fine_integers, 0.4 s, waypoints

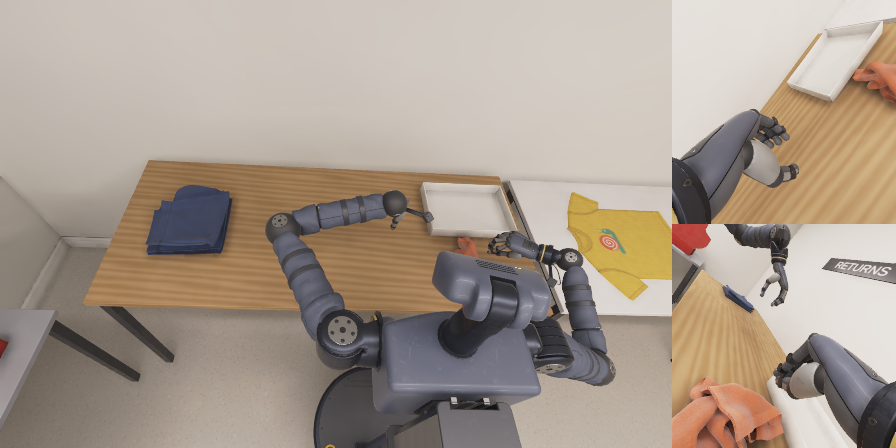R 465 -321 174, 32 49 -81, 35 74 58, 0, tips 14 41 124, 22 49 125, 4 52 125, -13 51 122, -28 53 109. L 527 25 242, 0 0 -100, -92 40 0, 39, tips 15 -20 125, 21 -74 126, 4 -74 126, -12 -75 122, -27 -77 109. Base. Camera -177 284 1152, 60 -5 -80, 1 -100 7
46547,-32115,17415,6557,27328,8479,0,1353,4090,12382,2190,4930,12526,368,5181,12497,-1257,5072,12186,-2804,5305,10929,52657,2534,24221,-17251,26215,-40,3942,1526,-1954,12469,2144,-7376,12593,405,-7416,12553,-1223,-7515,12184,-2726,-7662,10921,0,0,0

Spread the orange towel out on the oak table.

43666,-37899,14563,8908,27034,8054,0,1491,4588,12221,2211,5052,12528,367,5186,12500,-1254,5043,12108,-2794,5379,10928,52669,2533,24245,-17249,26207,-39,3934,1534,-1943,12470,2141,-7383,12590,407,-7435,12558,-1220,-7521,12181,-2719,-7668,10918,0,0,0
